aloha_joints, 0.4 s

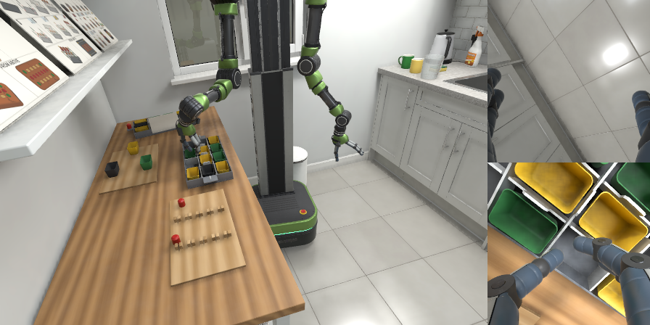R joints 30 3 90 -41 -102 -89, 367 -464 955, -9 4 -100, 62 78 -2, 22, tips 0 -14 145, 12 13 147, -12 37 147. L joints 54 -14 56 0 -52 1, 196 383 686, 29 41 -87, -50 -71 -50, 126, tips 0 75 145, 12 -74 147, -12 -74 147. Torso joints 826. Base. Camera 1485 -276 1539, -85 3 -53, 10 99 -10
[0.947, -0.241, 0.975, 0.002, -0.907, 0.012, 1.00, 0.000, 0.075, 0.145, 0.012, -0.074, 0.147, -0.012, -0.074, 0.147, 0.517, 0.054, 1.571, -0.712, -1.787, -1.549, 0.17, 0.000, -0.014, 0.145, 0.012, 0.013, 0.147, -0.012, 0.037, 0.147, 0.826, 0.000, 0.000, 0.000]

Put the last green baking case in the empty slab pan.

[0.947, -0.241, 0.975, 0.002, -0.907, 0.012, 1.00, 0.000, 0.075, 0.145, 0.012, -0.074, 0.147, -0.012, -0.074, 0.147, 0.804, 0.167, 1.493, -0.706, -1.583, -1.777, 0.17, 0.000, -0.014, 0.145, 0.012, 0.012, 0.146, -0.012, 0.037, 0.147, 0.826, 0.000, 0.000, 0.000]
